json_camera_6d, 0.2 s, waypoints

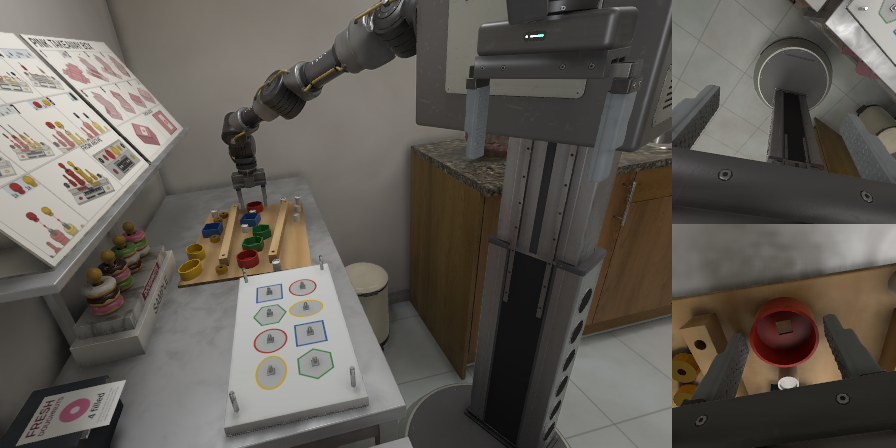R -291 -70 1276, 8 90 43, 97 -17 16, 69. L 193 -68 356, 8 90 44, -61 -30 73, 110. Base. Camera 506, -8 -90 -44
{"right": {"position": [-0.291, -0.070, 1.276], "rotation": [-0.220, -0.409, 0.886, 0.972, -0.169, 0.163], "gripper": 0.069}, "left": {"position": [0.193, -0.068, 0.356], "rotation": [-0.788, 0.328, -0.521, -0.610, -0.300, 0.733], "gripper": 0.110}, "base": [0.000, 0.000, 0.000]}

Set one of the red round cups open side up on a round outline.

{"right": {"position": [-0.291, -0.068, 1.277], "rotation": [-0.220, -0.411, 0.885, 0.972, -0.167, 0.164], "gripper": 0.069}, "left": {"position": [0.193, -0.068, 0.356], "rotation": [-0.788, 0.327, -0.521, -0.610, -0.301, 0.733], "gripper": 0.110}, "base": [0.000, 0.000, -0.001]}
